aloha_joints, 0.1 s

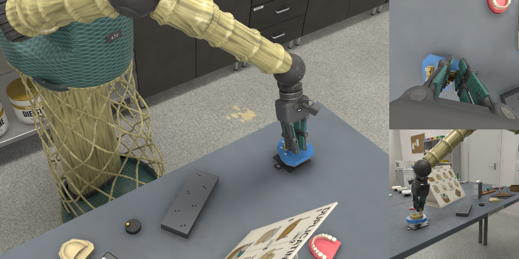R joints 118 -2 43 86 -77 -51 97, 832 122 1051, 34 -12 -93, -32 -95 0, 15. Torso joints 779. Base. Camera 1196 -724 1951, -48 54 -69, 75 67 0
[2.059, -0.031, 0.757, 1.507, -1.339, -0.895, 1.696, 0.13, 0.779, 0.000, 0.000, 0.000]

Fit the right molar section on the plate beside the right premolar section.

[2.056, -0.037, 0.751, 1.510, -1.344, -0.888, 1.704, 0.09, 0.779, 0.000, 0.000, 0.000]
